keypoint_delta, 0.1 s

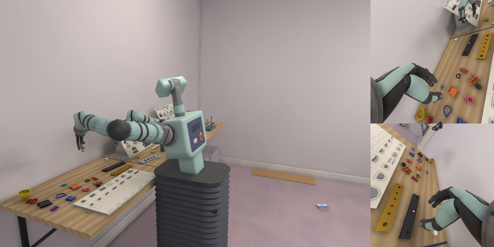R -434 516 1657, -1 100 2, -83 0 -56, 41, tips 13 13 104, 20 66 105, 5 66 105. L -547 435 1288, -1 100 0, 62 1 -78, 23, tips 12 -22 105, 20 -57 105, 6 -57 105. Base. Camera 687, 0 22 97, 100 -1 0

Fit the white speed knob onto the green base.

R499500499504501502496501497t500500500i500500500m500500500 L499501499497500503503500496t500500500m500500500 B500500500
